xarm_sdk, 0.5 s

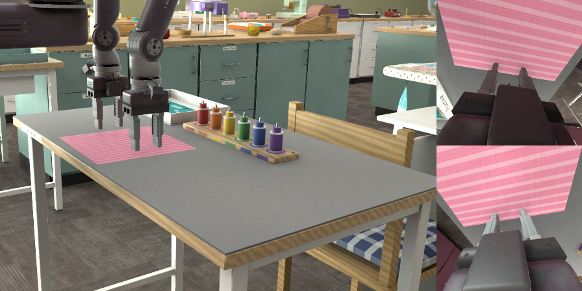R 262 -177 28, 0 0 -100, 100 -5 0, 46. L 273 37 29, 0 0 -100, -100 5 0, 46. Base. Camera -353 -1255 378, 58 76 -28, 80 -60 3
right.set_servo_cartesian([262.2, -176.6, 27.5, 180.0, 0.1, 87.0])
right.set_gripper_position(414)
left.set_servo_cartesian([272.8, 37.4, 28.6, -179.9, 0.1, -92.7])
left.set_gripper_position(414)
base.move(0.0, 0.0, 0.0)

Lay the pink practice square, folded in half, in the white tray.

right.set_servo_cartesian([261.9, -176.7, 13.1, 179.9, 0.1, 87.0])
left.set_servo_cartesian([272.7, 38.1, 14.2, -179.9, 0.0, -92.6])
base.move(0.0, -0.1, 0.0)
